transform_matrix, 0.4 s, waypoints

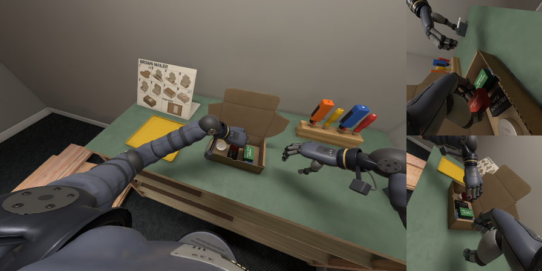R 475 -210 1023, 8 16 -98, 49 85 18, 49, tips 15 14 124, 21 79 125, 4 79 126, -12 79 121, -27 82 109. L 542 10 974, 51 -1 -86, -4 100 -4, 34, tips 14 -22 124, 21 -70 125, 4 -71 125, -12 -63 121, -27 -68 109. Base. Head 19 49. Camera 125 25 1476, 62 22 -75, 33 -94 0
right matrix: -0.865 0.495 0.082 0.475 0.502 0.851 0.156 -0.210 0.007 0.176 -0.984 1.023; gripper: 0.049; thumb: 0.015 0.014 0.124; index: 0.021 0.079 0.125; middle: 0.004 0.079 0.126; ring: -0.012 0.079 0.121; little: -0.027 0.082 0.109
left matrix: -0.859 -0.038 0.511 0.542 -0.051 0.999 -0.011 0.010 -0.510 -0.035 -0.860 0.974; gripper: 0.034; thumb: 0.014 -0.022 0.124; index: 0.021 -0.070 0.125; middle: 0.004 -0.071 0.125; ring: -0.012 -0.063 0.121; little: -0.027 -0.068 0.109
base: 0.000 0.000 0.000
head: 0.335 0.849

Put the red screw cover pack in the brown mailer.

right matrix: -0.865 0.495 0.083 0.474 0.502 0.851 0.155 -0.209 0.006 0.176 -0.984 1.023; ring: -0.012 0.080 0.121; little: -0.028 0.082 0.109
left matrix: -0.847 -0.035 0.531 0.540 -0.049 0.999 -0.012 0.011 -0.530 -0.036 -0.847 0.929; gripper: 0.020; thumb: 0.017 -0.041 0.119; index: 0.021 -0.059 0.122; middle: 0.005 -0.064 0.123
head: 0.321 0.849
